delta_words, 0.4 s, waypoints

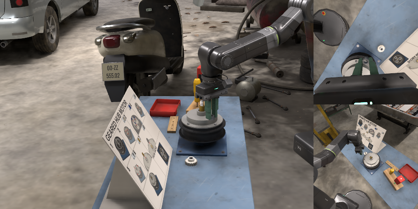R 168 635 1429, 0 100 1, -81 0 -58, 18. Base. Camera 806, -2 38 92, 100 4 0

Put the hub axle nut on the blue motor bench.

R right 21 down 82 near 85 cw 28 close 18 B500500500
